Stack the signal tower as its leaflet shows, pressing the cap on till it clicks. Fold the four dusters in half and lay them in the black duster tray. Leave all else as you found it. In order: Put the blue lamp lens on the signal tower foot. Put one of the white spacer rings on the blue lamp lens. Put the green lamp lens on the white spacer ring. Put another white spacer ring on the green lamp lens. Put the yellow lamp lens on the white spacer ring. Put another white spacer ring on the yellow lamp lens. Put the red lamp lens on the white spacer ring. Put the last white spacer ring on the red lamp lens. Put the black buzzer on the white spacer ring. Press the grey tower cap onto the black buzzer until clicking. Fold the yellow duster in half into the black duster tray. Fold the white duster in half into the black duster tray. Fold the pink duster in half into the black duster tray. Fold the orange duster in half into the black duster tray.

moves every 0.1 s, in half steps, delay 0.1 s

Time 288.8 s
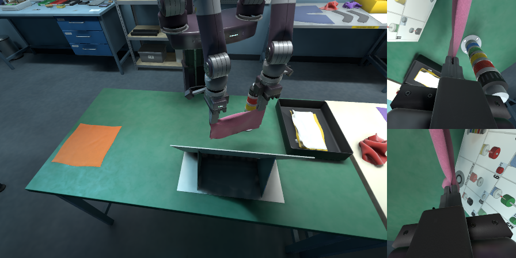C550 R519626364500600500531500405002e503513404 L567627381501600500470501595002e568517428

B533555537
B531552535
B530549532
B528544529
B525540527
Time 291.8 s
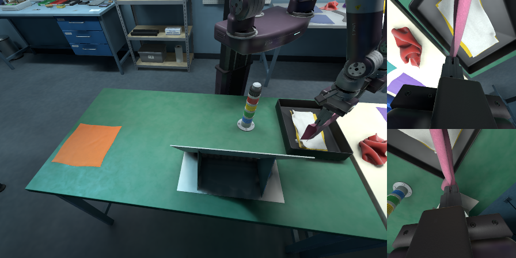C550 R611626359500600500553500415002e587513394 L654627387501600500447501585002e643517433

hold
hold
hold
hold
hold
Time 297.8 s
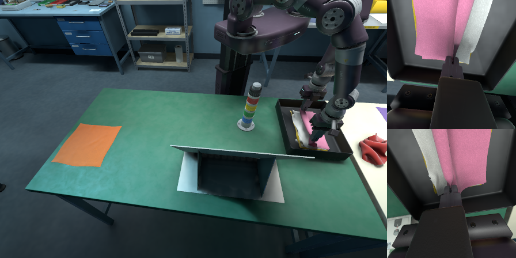C550 R627664370500600500599500484002e602547395 L636665419500600500401500516002e635538432

R471526507 L470526505
R473526505 L473526505
R480520504 L480520504
R486512505 L486514505
R493504504 L493506504
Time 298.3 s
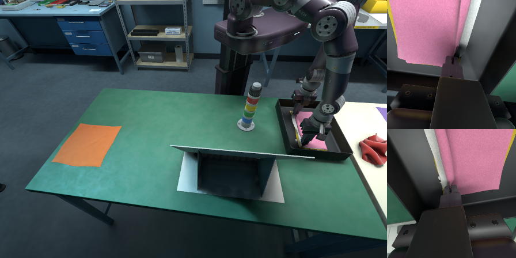C550 R621671370500600500599500484002e600551393 L629672420500600500401500516002e630545432

R497500503
hold
hold
hold
R496498501500500500526 L495498504499500498526
R493498501 L493498504
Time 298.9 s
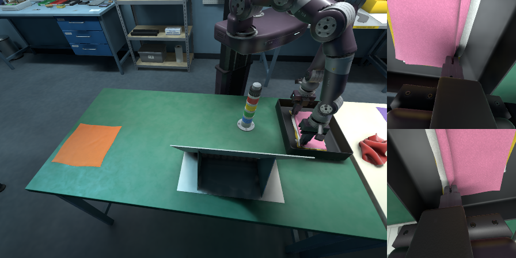C550 R620672371500600500599500484002e599551393 L629672420500600500401500516005e629546432

R491498502 L491498502
R490498504 L490498504
R487496503 L487498503
R487494503 L487494503
R487490503 L487490503
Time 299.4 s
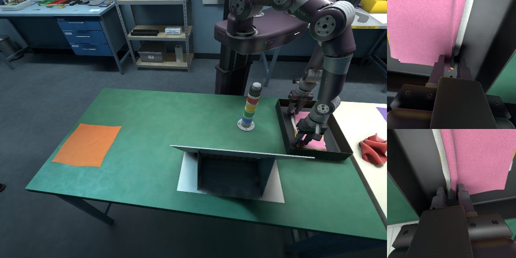C550 R617671371500600500599500484028e598550392 L626672421501600500401501516028e626546434

R487484503 L486486505
R488476505 L487478506
R488468505 L488468505
R493454504 L493454504
R498440501501500502507 L498440504500500500507
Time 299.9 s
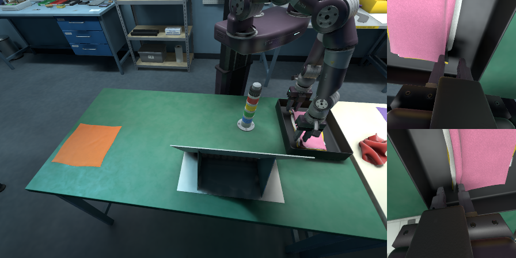C550 R614664371500600500599500484028e596542392 L623665421501600499401501516028e623538436

R503428500 L503430503
R507424502500500500505 L505426503501500502505
R510428502 L507430502
R508440501 L508442501
R506466500 L506466500
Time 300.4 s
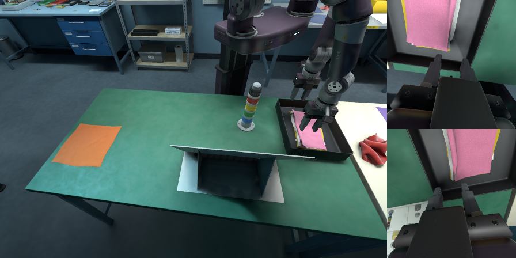C550 R615647371500600500599499483040e595528394 L624648421500600499401501516040e625524439

R501488502 L503488503
hold
L500498500
hold
hold
